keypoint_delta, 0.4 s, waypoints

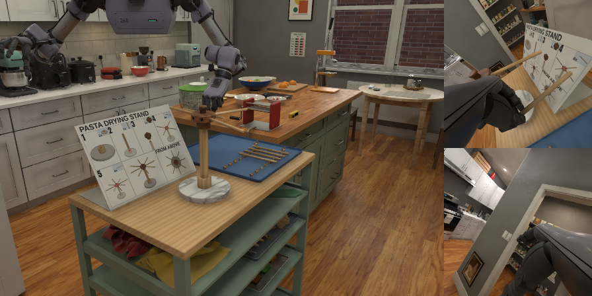R -700 141 1225, 9 78 -62, -9 -61 -79, 96, tips 15 -12 123, 26 105 124, 5 106 125, -16 106 122, -40 102 103. L -39 337 1323, 2 99 14, 56 -13 82, 4, tips 15 -39 125, 21 -58 125, 5 -57 126, -12 -42 56, -28 -40 51. Base. Camera 592, 0 34 94, 100 0 0

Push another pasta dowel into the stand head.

R500500500500500500500500499t500500500i500500500r500500500 L475414432469500500484498503t502482493i499509496m500511495r500500500l500500500
